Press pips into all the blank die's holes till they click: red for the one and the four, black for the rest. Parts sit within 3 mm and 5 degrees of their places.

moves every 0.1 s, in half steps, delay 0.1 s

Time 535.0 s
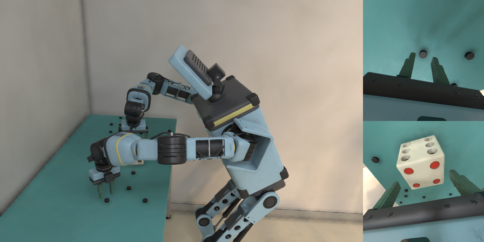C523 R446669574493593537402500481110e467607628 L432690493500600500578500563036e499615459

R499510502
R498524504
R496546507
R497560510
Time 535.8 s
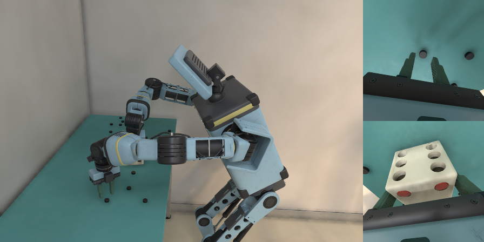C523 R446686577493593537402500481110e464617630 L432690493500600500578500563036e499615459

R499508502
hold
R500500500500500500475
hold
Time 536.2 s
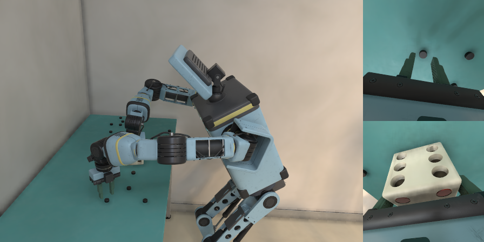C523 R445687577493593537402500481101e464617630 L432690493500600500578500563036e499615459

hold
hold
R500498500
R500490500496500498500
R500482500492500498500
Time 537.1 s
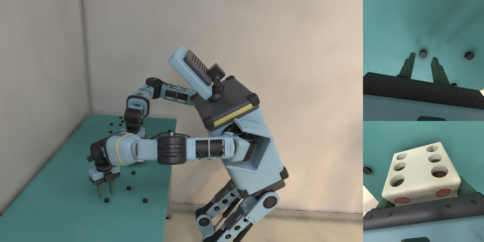C523 R445683577497599516402500481100e465617642 L432690493500600500578500563036e499615459

R501478498466500492500
R504482497466498492500e514514563
R503484499466500492500e515514559
R501486498466500492500e516522557
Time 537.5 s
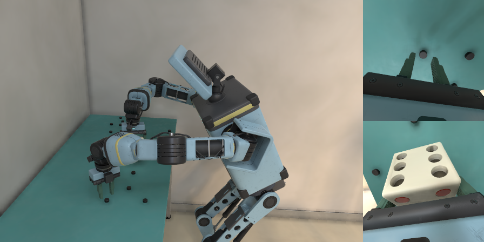C523 R446680576502599490402500480100e468621655 L432690493500600500578500563036e499615459

R501488498463500493500e519524556
R503490499463500493500
R500488500465500494500
R502494501466498492500
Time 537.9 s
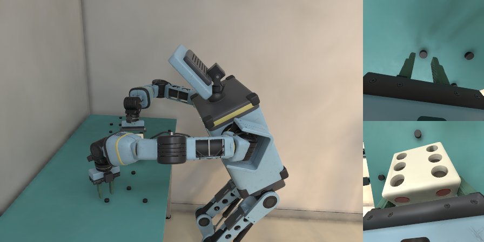C523 R446679576507593463402500481100e472627667 L432690493500600500578500563036e499615459

R501494498466500492500
R501498498464500491500
R501500498463500493500
R500500500465500494500
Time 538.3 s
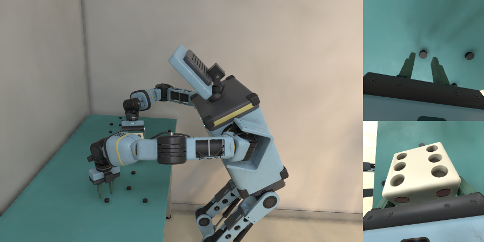C523 R446679576512579440402500480100e477636676 L432690493500600500578500563036e499615459

R500502500466500492500
R500504500464500491500
R500508500463500493500
R500508500463500493500
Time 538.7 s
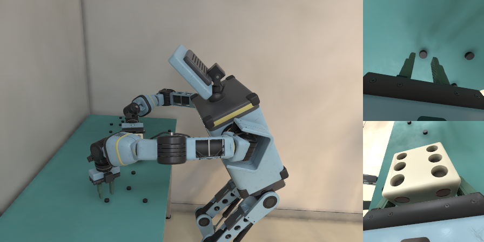C523 R445681576516559421402500480100e483646681 L432690493500600500578500563036e499615459

R502508501466500492500
R502508501471500495500
R500506500479500496500e510524503
R500502500486500497500
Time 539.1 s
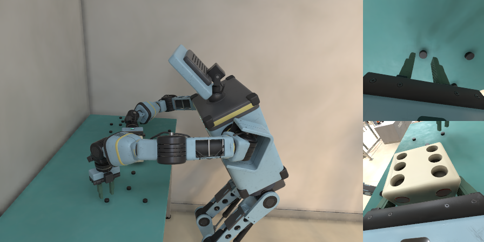C523 R446684576518540410402500481100e487655682 L432690493500600500578500563036e499615459

hold
R502498501
R500496500498500499500
hold
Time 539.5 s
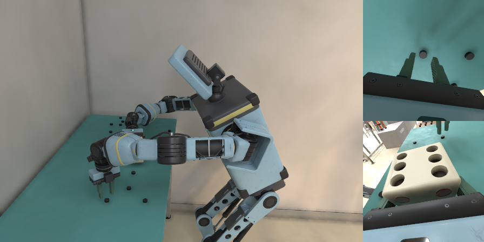C523 R445684576518538409402500481100e487656682 L432690493500600500578500563036e499615459

hold
R503504499
R503514499
R502514501
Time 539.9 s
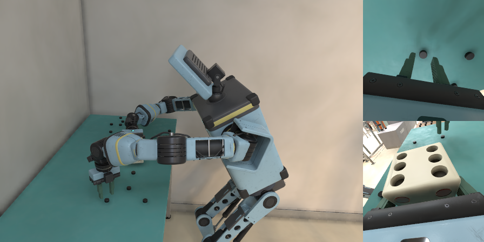C523 R446686576518538409402500481100e487657682 L432690493500600500578500563036e499615459

R500510500500500500510
hold
hold
hold
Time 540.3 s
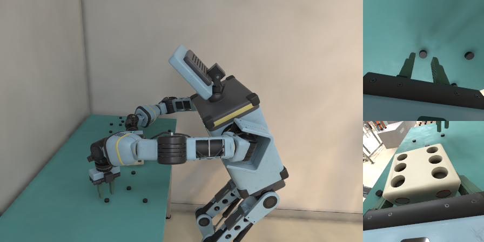C523 R446687575518538409402500481110e487657682 L432690493500600500578500563036e499615459

R501500503
R499488511
R496470521
R493444537 L498500499
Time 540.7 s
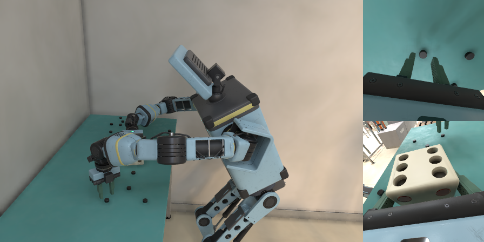C523 R445684578518538409402500481110e488656683 L432690493500600500578500563036e499615459

R493426550500498500500
R500428545507496504500
R514442527513492509500
R530462508518486513500 L501500498
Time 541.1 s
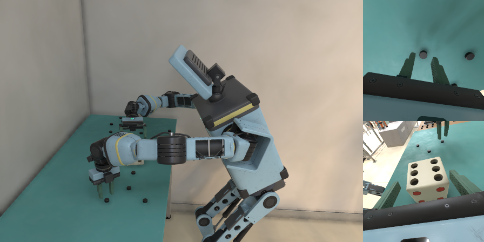C523 R446669587519543412403498478110e490647688 L432690493500600500578500563036e499615459

R541482494525482517460e491464500
R548494488527482518460e486462493
R549500486527482518460
R548506488529482519460
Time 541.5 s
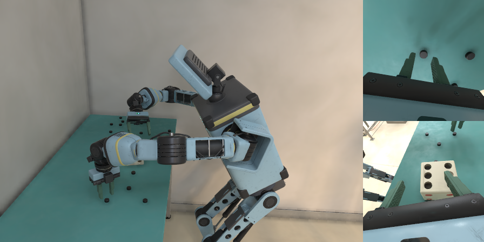C523 R455666584524561425407491463074e488640687 L432690492500600500578500563036e499615459

R548510488529482519462
R548516488527482518500
R547520490527480518500
R543524490527482518500
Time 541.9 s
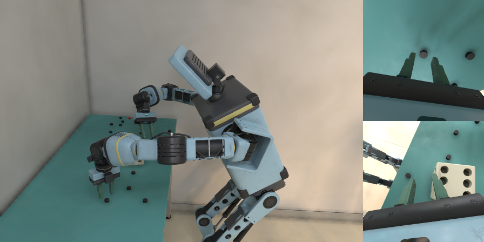C523 R466669582524579443415488448036e483636683 L432690492500600500578500563036e499615459

R540528491527482518500
R539530493527482518500
R538534492529482519500
R535538493529482519500e468482453
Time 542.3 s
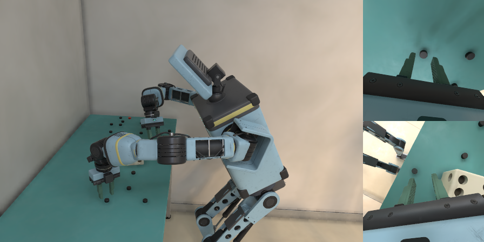C523 R475676580518592464425489434036e477633675 L432690492500600500578500563036e499615459

R531538495527482518500e470482452
R526540497527482518500
R522542495527482518500
R519542498525482517500
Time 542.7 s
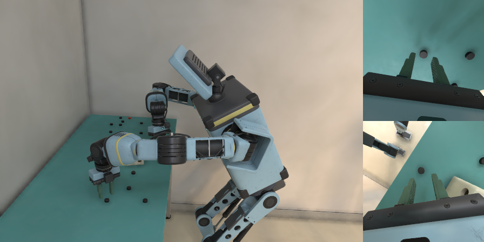C523 R481685579509599486437495423036e470630663 L432690492500600500578500563036e499615459

R513538500522484515500
R509528500516490512500
R504518500510494507500
R502508501
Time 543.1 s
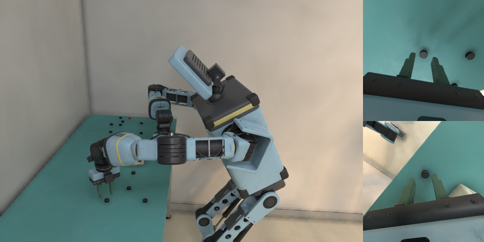C523 R484692578500600500444500417036e467630654 L432690492500600500578500563036e499615459

hold
R500500500500500500500
hold
R501502498
R497514496
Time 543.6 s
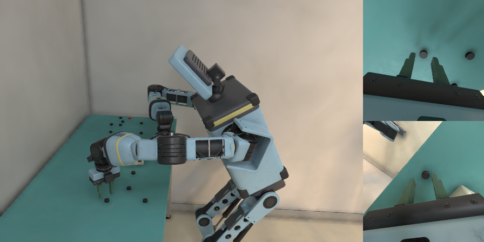C523 R484692578500600500444500417036e467631653 L432690492500600500578500563036e499615459

R495528493
R496526494
R499518497
hold
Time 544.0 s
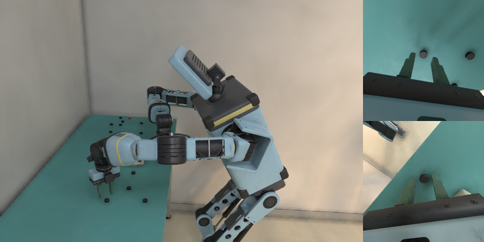C523 R483697577500600500444500417036e466634652 L432690492500600500578500563036e499615459

hold
R500500500500500500473
hold
hold
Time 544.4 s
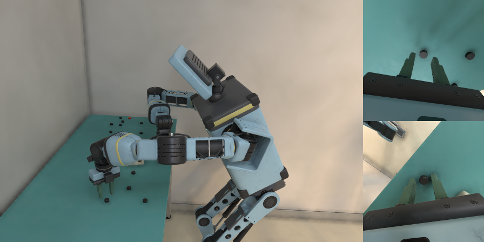C523 R483698577500600500444500417020e466634652 L432690492500600500578500563036e499615459

hold
R500498500
R500486500
R498468499
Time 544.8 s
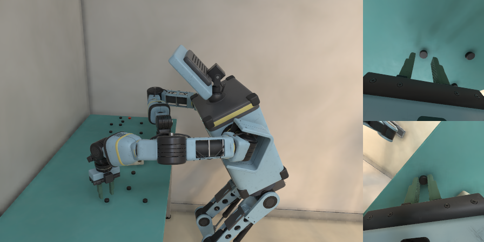C523 R483696577500600500444500417018e466633652 L432690492500600500578500563036e499615459

R488442496e501460498
R476424495e503446499
R460418491e504452502
R448424488
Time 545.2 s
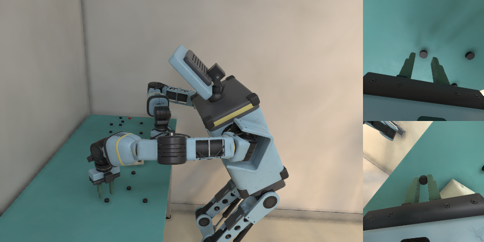C523 R478681576500600500444500417018e467624652 L432690492500600500578500563036e499615459

R436436486
R427450481
R423468480
R428484482
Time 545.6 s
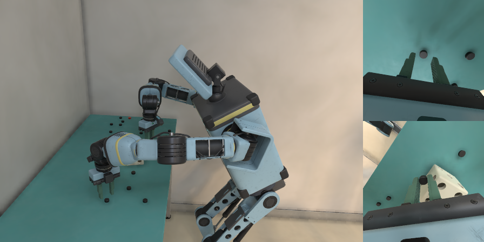C523 R462670572501600500444500417018e467619649 L432690492500600500578500563036e499615459

R446498487
R468506493
R486506497
hold
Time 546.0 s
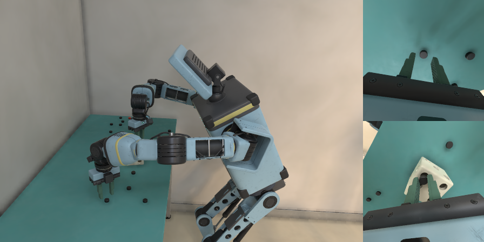C523 R454670571501600500444500417018e466620647 L432690492500600500578500563036e499615459

hold
hold
R501506498 L500508500
R501512498501500498500 L500518500
R501518498501508498500 L500522500
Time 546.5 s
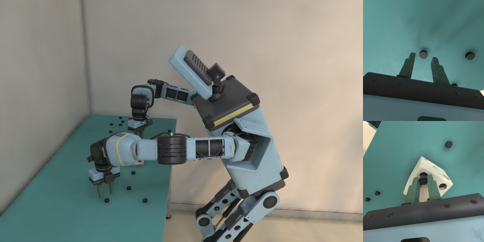C523 R454671570500600500444500417018e466621646 L432691492500600500578500563036e498616459

R500518500501516498500 L500522500
R500512500500526500500e501496503 L500516500
R500506500500530500500 L500510500
R500502500500520500500 L500506500
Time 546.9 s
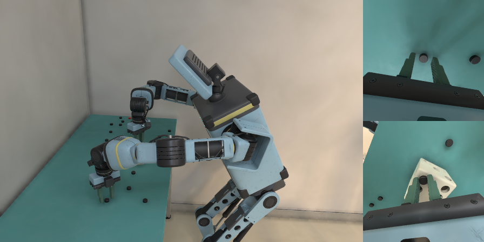C523 R454674570501600500433501426018e466621646 L432695492500600500578500563036e498618459

hold
hold
hold
R499502502500500500510
R499502502500500500507
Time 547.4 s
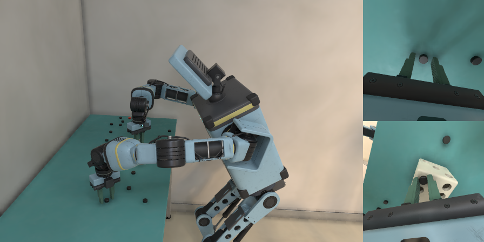C523 R454674570501600500429501430018e466621646 L432696492500600500578500563036e498618459

hold
L500500500
R500498500 L500498500
R500492500 L500494500
R500490500500500500483 L500490500
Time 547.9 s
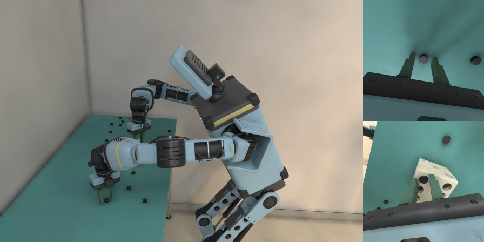C523 R454674570501600500428501430025e466621646 L432695492500600500578500563036e498618459

R500496500 L500484500
R500508500 L500480500
R500520500 L500480500
R500524500 L500486500
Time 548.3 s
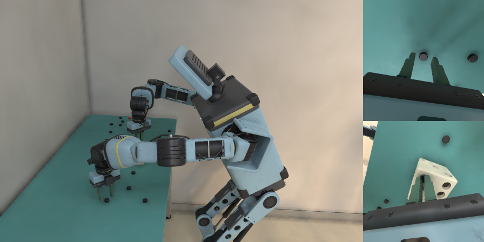C523 R454674570501600500428501430007e466621646 L432692492500600500578500563036e499616459

R500530500 L499492502
R500524500 L497496501
R500510500
R506490519
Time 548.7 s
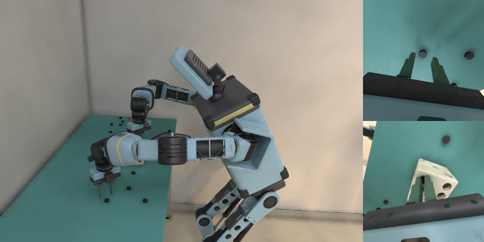C523 R454674570501600500428501430007e466621646 L432690493500600500578500563036e499616459

R514470554
R521462584499500502529
R527478598
R527496603e543502597
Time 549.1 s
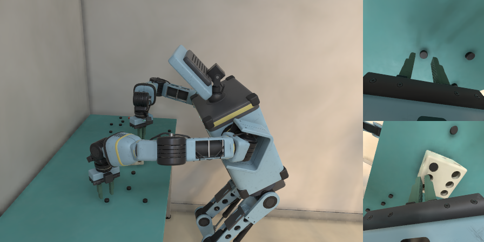C523 R458668584500600500428500430018e471620662 L432690493500600500578500563036e499616459

R525510602e552508597
R526522600e558514596
R527534598
R523544594
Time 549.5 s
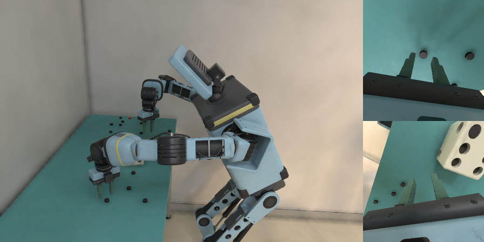C523 R463671606500600499428500430036e484623683 L432690493500600500578500563036e499616459

R521554588
R520562577
R515566563
R511558546
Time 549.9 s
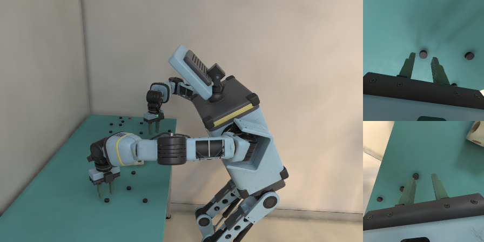C523 R468684625501600500429500430036e499630697 L432690493500600500578500563036e499616459

R507542526
R504524511
R501510503499500502500
hold
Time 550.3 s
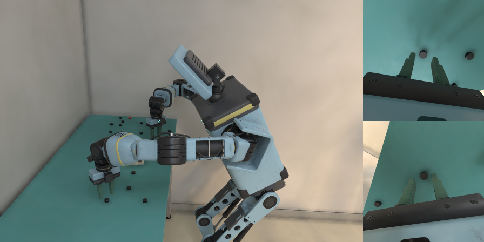C523 R470692630501600500429500430036e502633700 L432690493500600500578500563036e499616459

hold
hold
R497514501
R496528500
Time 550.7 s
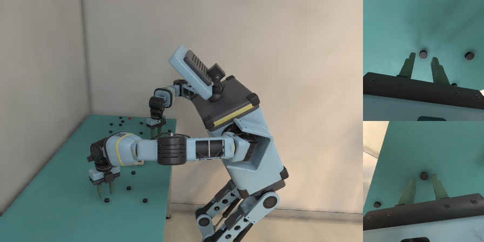C523 R470692630500600500429500430036e502633700 L432690493500600500578500563036e499616459

R498526499
R500518500
hold
hold
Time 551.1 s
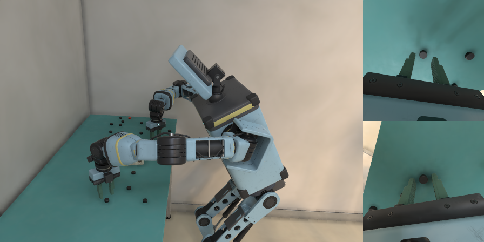C523 R469697630500600500429500430036e502634700 L432690493500600500578500563036e499616459

R500500500500500500474
hold
hold
hold
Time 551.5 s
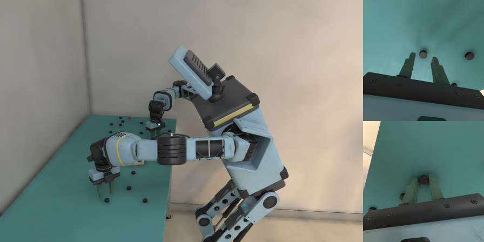C523 R469698630500600500429500430019e502634700 L432690493500600500578500563036e499616459

R500498500
R500484500
R499466497e498484499
R493444479e479474488
